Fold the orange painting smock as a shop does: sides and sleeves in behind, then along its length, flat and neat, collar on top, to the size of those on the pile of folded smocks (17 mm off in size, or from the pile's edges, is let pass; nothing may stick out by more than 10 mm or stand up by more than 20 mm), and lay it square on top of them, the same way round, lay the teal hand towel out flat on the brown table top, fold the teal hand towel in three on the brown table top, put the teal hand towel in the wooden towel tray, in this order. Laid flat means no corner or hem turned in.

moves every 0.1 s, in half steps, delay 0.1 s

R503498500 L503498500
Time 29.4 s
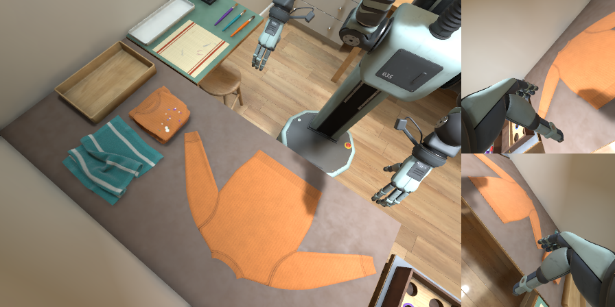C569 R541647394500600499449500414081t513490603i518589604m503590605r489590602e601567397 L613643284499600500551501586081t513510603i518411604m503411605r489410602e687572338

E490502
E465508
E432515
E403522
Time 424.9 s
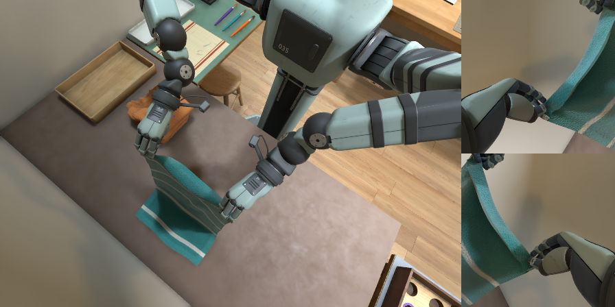C569 R461632301468585457476449417000t515537602i517550605m503548605r489543602e455574401 L509632265467585458567552553000t514464602i518450606m503452605r490456602e595557291

R531542540514502488500e500504494 L532542542514500488500
R531544540514502488500 L531542540514500488500
R531544540515500490500 L531542540514500488500
R529544542515500490500 L531542540514500488500
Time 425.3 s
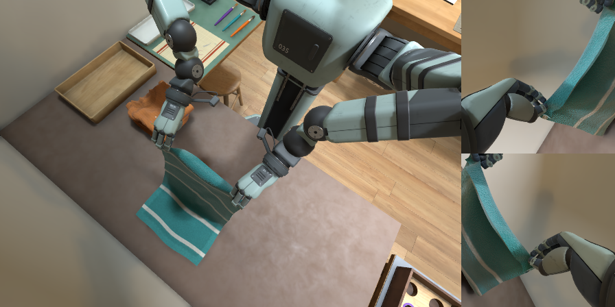C569 R469643311476591468471461412000t514536602i517550605m503548605r489543602e455575401 L516643275475592469571539558001t514464602i518450606m503452605r490456602e593558291

R529542542514500491500 L531542540514500488500e486512495
R531540540514500491500 L531542540514500488500e487514493
R531542540515500490500 L532542539514500488500e484512496
R531542540517500488500 L533542540514498488500e483512495
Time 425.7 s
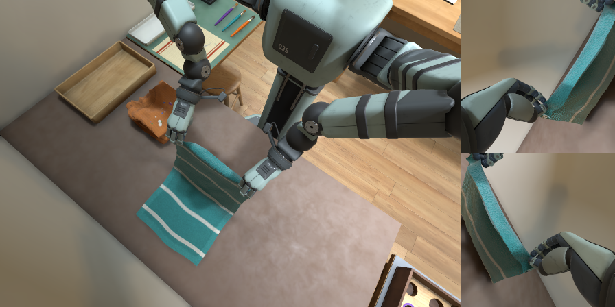C569 R475651319482595476469472409000t514536603i517550605m503548605r489543602e455575400 L522651283482596477574528561001t514464602i518450605m503452605r490456602e591559291

R531542540517500488500 L532542542514500488500e483514495
R532544542515500490500 L529542542515500490500r500501500
R532544542514500488500 L531542540515500490500
R531542540515500487500 L532542542515500487500
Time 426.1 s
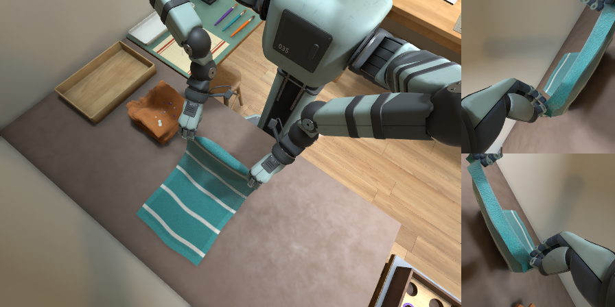C569 R483662329492599489467487406000t514536603i517550605m503548605r489543602e455578397 L530662293491599490575513564001t514464602i518450605m503452605r490456602e586563290

R529542542517500488500 L532542542515500487500
R531540543515500490500 L532540542515500490500
R532540542515500490500e497524489 L532540542515500490500t501487494
R533538540515500490500 L531538540514500488500
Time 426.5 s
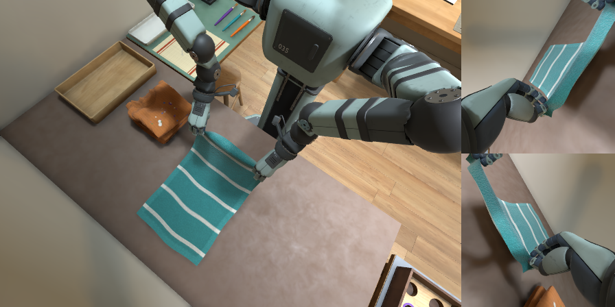C569 R489671337500600499467499406000t514536603i517549605m503547604r489543602e455581395 L536671301499600500576501565001t514465602i518451605m503452605r490457602e583566289

R532538542514500488500 L532538542514500488500
R532538545513500490500 L533538543515500490500
R532538545514500491500 L533538546514500491500
R535538545515500490500 L535536545513500490500e480538492
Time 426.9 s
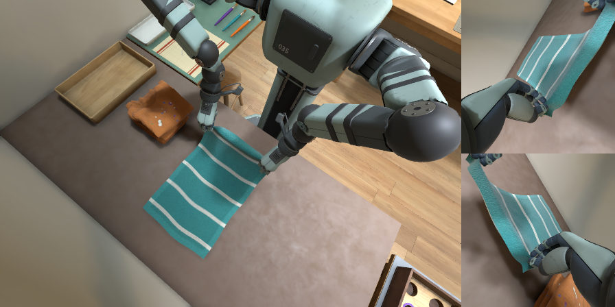C569 R497681348509599511467514406000t514536603i517549605m503547604r489543602e454587391 L544681312509599512575485564001t514465602i518451605m503452605r490457602e577574287

R535536545514500488500 L535536545514500488500e483540492
R533534546513500490500 L535534545513500490500e486538492
R533530546511500491500 L533530546511500491500
R533524543511500491500 L533524543511500491500
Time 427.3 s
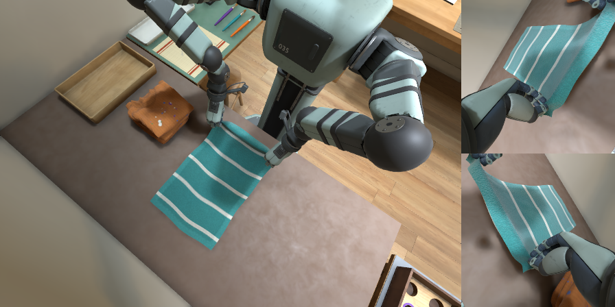C569 R504689358517596521469526409000t514535603i517549605m503547604r489543602e454594389 L552688321516596522574474562001t514465603i518451605m503452605r490457602e573582286

R529518536510500493500 L529518536510500493500
R523514531507500496500 L523514531507500496500
R517510522506500497500 L517510522506500497500
R512506514e501512499 L510506515
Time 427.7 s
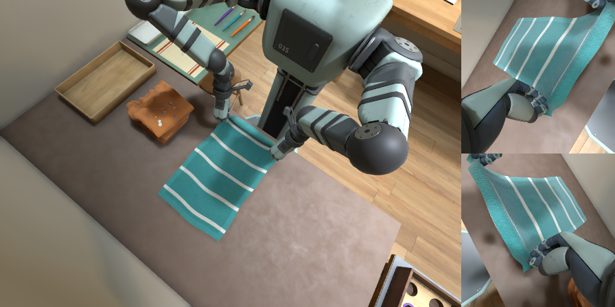C569 R510693365522594527470533410000t514535603i517549605m503547604r489543602e455597387 L558693329521594528572466560001t514465603i518451605m503452605r490457602e570587286

R506502508e496510502 L506502508501500499500
hold
hold
hold
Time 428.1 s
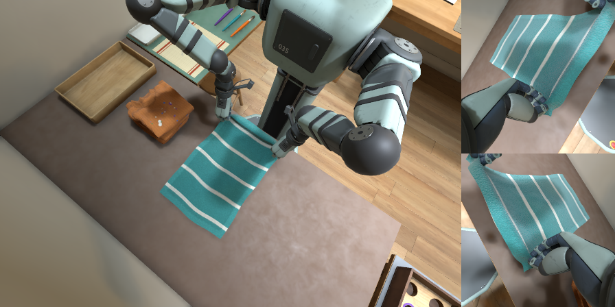C569 R511693367522593528470534411000t514535603i517549605m503547604r489543602e455599387 L559693330522593529572465560001t514465603i518451605m503452605r490457602e569588287

hold
hold
R500500500
hold
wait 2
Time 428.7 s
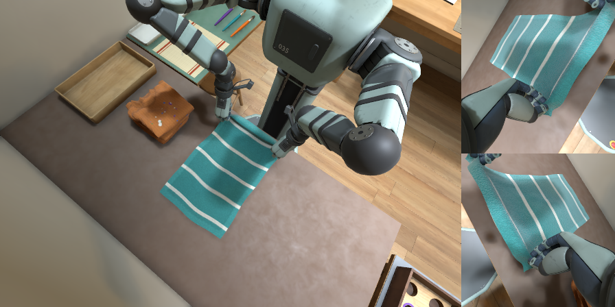C569 R511693366522593528471534411000t514535603i517549605m503547604r489543602e454599387 L559693330522593529572465560001t514465603i518451605m503452605r490457602e569588287

R503504500501500499500 L500502500
R501508499 L500508500501500499500
R500512500503500497500 L500514500503500497500
R500518500 L500518500504500498500
R500520500503500500500 L500518500
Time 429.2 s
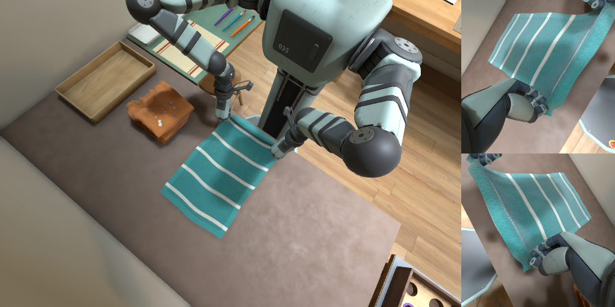C569 R511695366523593529471535411000t514535603i517549605m503547604r489543602e454600388 L558695330523593530572463559001t514465603i518451605m503452605r490457602e570589286

R501518499 L501518501501500499500
R504518501 L501520501
R503520503 L503520503499500501500
R504518507497500500500 L504518507497500503500
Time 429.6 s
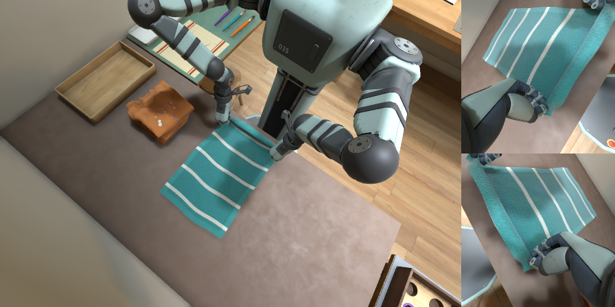C569 R511699366523592531471537412000t514535603i517549605m503547604r489543602e454604388 L558699330524592531571462559001t514465603i518451605m503452605r490457602e572594284

R507516510494500503500 L507516510496500504500
R509514511493500504500 L509514511494500503500
R510512513494500503500 L510510513494500503500e485526505
R510508513496500502500 L509506511496500504500e490520504
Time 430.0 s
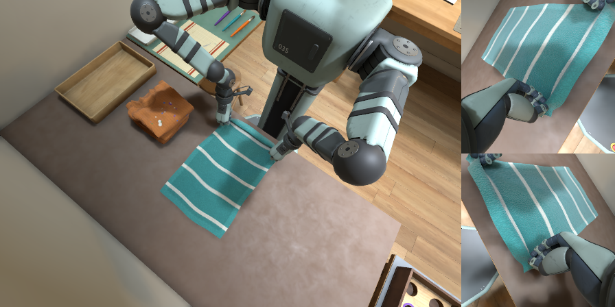C569 R512704368521594527470533410000t514535603i517549605m503547604r489543602e454610390 L560704332521594528572466560001t514465603i518451605m503452604r490457602e569601286

R510504510497500503500 L507504510497500503500e489512509
L504500507e493506504
Le500502500
hold
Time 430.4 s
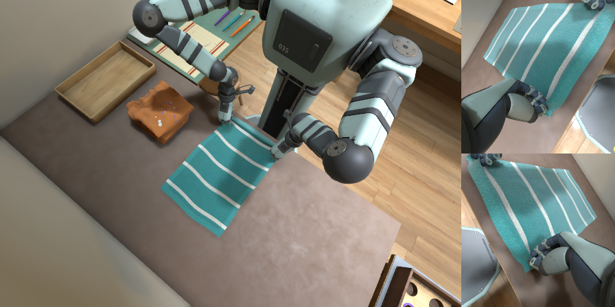C569 R513704369520595525470531410000t514535603i517549605m503547604r489543602e454611389 L561704333520594526573468560001t514465603i518451605m503452604r490457602e567603287

hold
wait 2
R503500503t500513494i500490496m501497499r500501500 L503498503t500488495i499511496r499499500
R503498506t499505498i500494498m500499500r500503500 L504498504t499495498i499506498m500501499r499496500
Rt498493501i500502500m500506501r500509500 L504498504t499507502i499497500m500495501r500490500
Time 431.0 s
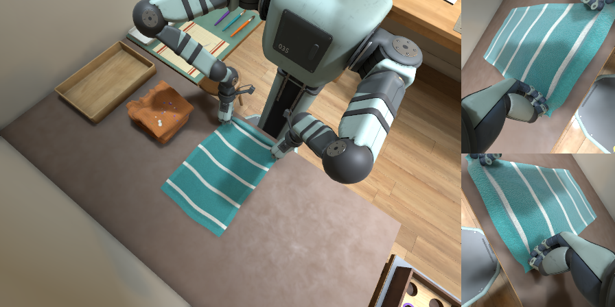C569 R513704369520595526469531410000t515535603i518549605m503547604r489544602e454611389 L561704333520594526573468560001t514465603i518451605m503452604r490456602e567603287

R504498504i500501500m500504501r500507500 Lt498507502i499498500m500497501r500493500
R504498504t498489501i500506500m500507501r500508500 L503496503t498511502i500494500m500494501r500492500
R504498504t499493502i500503501m500503501r500503500 L504496504t499505501i500498500m500499500r500498500
Rt500494501i500505501m500506501r500505500 Lt500505500i500496500m500496500r500496500
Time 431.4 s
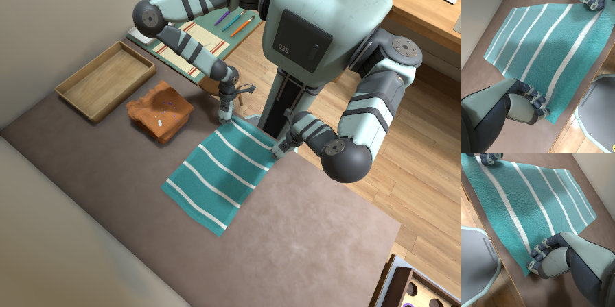C569 R514704370520595526470531410013t513527604i518552605m503552605r489552602e454611389 L561704334520594526573468560013t512473605i518447605m503447606r489447602e566603287

R503496503t500498500i500502500r500502500 L502496504t500501500i500500501m501500500r500499500
R503494503t500496499i500505499m500508500r500505500 L503494506t500504500i500496500m500496500r500496500
R503494503t500494500i500507500m500511500r500507500 L504494504t500506500i500494500m500494500r500494500
R504494504t500493500i500507500r500508500 L504494504t500508500i500492500m500492500r500492500
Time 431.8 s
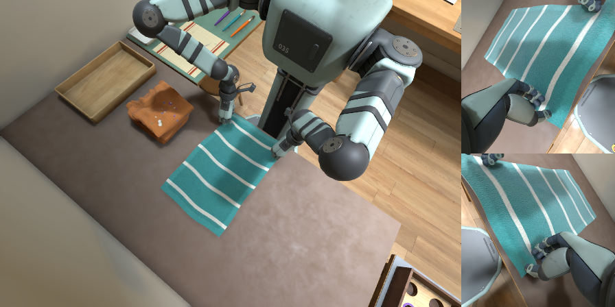C569 R514703370520595526470531410023t512522604i518556605m503558605r489556602e455611388 L562703334520594526573468560019t512477605i518445606m503445605r489444602e565602288

R504494504i500505500m500503500 L503494503i500494500
hold
R503498500m500498500
hold
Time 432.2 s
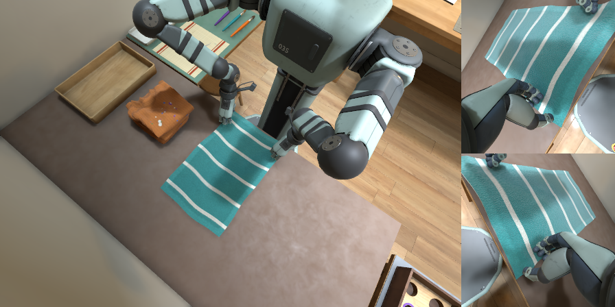C569 R514702371520595526470531410034t512517604i518562605m503564605r489563602e455610388 L562702334520594526573468560033t512483605i518438605m503438606r489437602e564602288

hold
hold
hold
L502498504
hold
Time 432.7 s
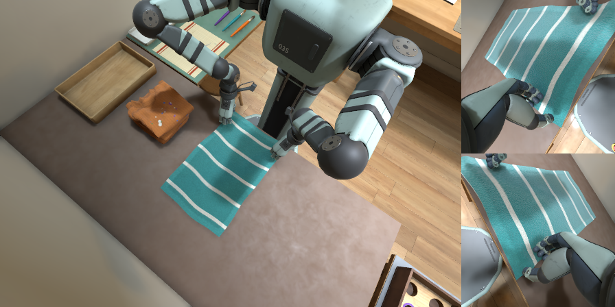C569 R514702371520595526470531410034t512516604i518563605m503563605r489563602e455610387 L562702335520594526573468560033t512484605i518438605m503438606r489437602e564602289

L500500503
hold
hold
hold
R497496497500500503500r500499500 L497496497497500500500
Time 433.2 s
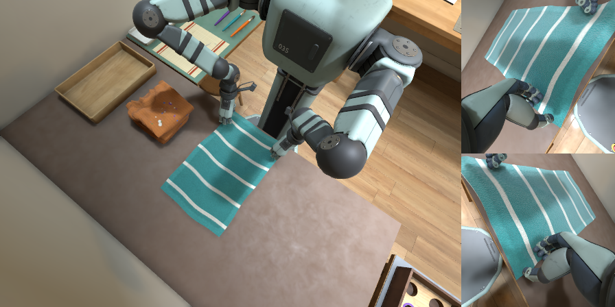C569 R514702371520595526470531410034t512516604i518563605m503563605r489563602e455610387 L562702335520594526573468560033t512484605i518438605m503438606r489437602e564602289

R494494492502498507500t500501500i500499500m500498500 L494492492494500497500t500499500i500501500m500501500r500501500
R488488480505498513500t500504500m500499500r500498500 L487488482491502495500
R480484469505498515500t501509499i500496500m500498500e535462437 L480484472491502495500t500498500i500502500m500502500r500502500
R467476457500500514500t501500500i500501500m500499500e509462479 L472478457492500500500m500501500
